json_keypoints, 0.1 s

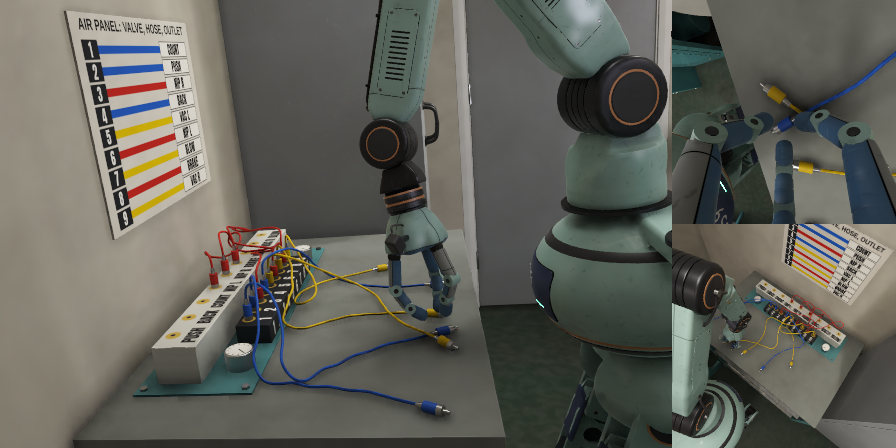R 278 159 901, -20 18 -96, 70 -66 -27, 25, tips 0 -20 146, 18 10 146, -18 10 146. Base. Camera 253 1000 1271, 18 -95 -26, -98 -16 -11
{"arm": {"points": [301.6, 137.2, 1016.4, 261.9, 173.6, 906.8, 293.2, 144.2, 894.8], "thumb": [0.0, -20.0, 146.4], "index": [17.5, 10.0, 146.2], "middle": [-17.8, 10.5, 146.2]}, "base": [0.0, 0.0, 0.000]}

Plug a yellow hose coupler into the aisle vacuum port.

{"arm": {"points": [294.2, 156.5, 998.4, 256.4, 195.0, 888.9, 286.3, 163.9, 876.8], "thumb": [0.0, -20.1, 146.4], "index": [17.7, 9.9, 146.2], "middle": [-17.5, 9.9, 146.0]}}
